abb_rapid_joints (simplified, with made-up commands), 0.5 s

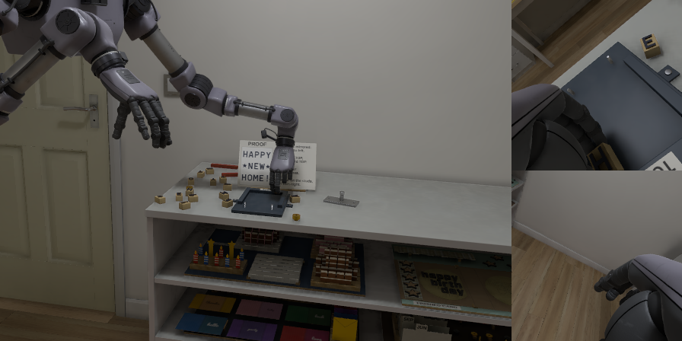R joints 12 36 131 -147 99 -157, 430 -247 345, 0 0 -100, 100 0 0, 96, tips 15 -12 123, 26 105 124, 5 106 125, -16 106 122, -40 102 103. L joints 19 31 58 54 -84 -96, 429 493 49, -6 22 -97, -21 95 23, 28, tips 15 -24 124, 22 -67 125, 5 -66 125, -12 -42 56, -28 -40 51. Torso joints 783. Base. Camera 1063 -1073 558, -40 88 -26, 90 42 4
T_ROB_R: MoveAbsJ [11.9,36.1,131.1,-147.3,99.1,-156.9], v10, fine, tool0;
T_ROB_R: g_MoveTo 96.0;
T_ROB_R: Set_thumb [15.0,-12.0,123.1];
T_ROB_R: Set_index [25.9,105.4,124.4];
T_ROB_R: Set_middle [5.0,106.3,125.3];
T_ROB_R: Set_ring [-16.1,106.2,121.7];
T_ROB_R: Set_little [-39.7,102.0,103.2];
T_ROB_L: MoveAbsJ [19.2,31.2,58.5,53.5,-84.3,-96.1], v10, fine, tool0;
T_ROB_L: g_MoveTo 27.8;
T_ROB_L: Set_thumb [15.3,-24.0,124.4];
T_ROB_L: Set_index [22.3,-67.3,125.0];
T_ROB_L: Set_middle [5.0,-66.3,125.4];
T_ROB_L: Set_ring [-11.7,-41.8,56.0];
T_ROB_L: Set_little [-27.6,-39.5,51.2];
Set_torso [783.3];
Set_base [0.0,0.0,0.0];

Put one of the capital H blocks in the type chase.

T_ROB_R: MoveAbsJ [12.0,36.1,131.0,-147.3,99.1,-156.9], v10, fine, tool0;
T_ROB_L: MoveAbsJ [18.7,30.7,57.7,52.7,-81.6,-98.4], v20, fine, tool0;
T_ROB_L: g_MoveTo 13.0;
T_ROB_L: Set_thumb [15.9,-31.8,122.2];
T_ROB_L: Set_index [22.4,-63.4,124.6];
T_ROB_L: Set_middle [5.0,-62.8,124.1];
T_ROB_L: Set_ring [-11.4,-41.0,56.5];
T_ROB_L: Set_little [-27.3,-39.2,52.0];
